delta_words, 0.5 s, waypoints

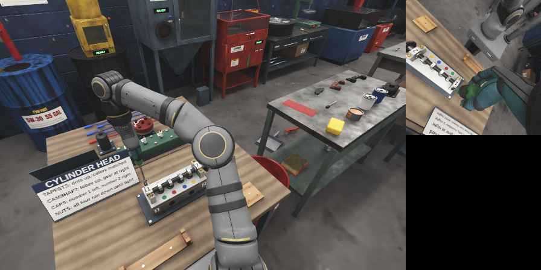R -219 447 450, -20 91 36, 43 41 -81, 34, tips 13 16 105, 20 62 106, 5 63 106. Base. Camera 753, 0 65 76, 100 0 0

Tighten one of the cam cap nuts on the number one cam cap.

R tipnear 1 cw 62 tipleft 2 close 19t503533487i497481494m499481493 B500500500
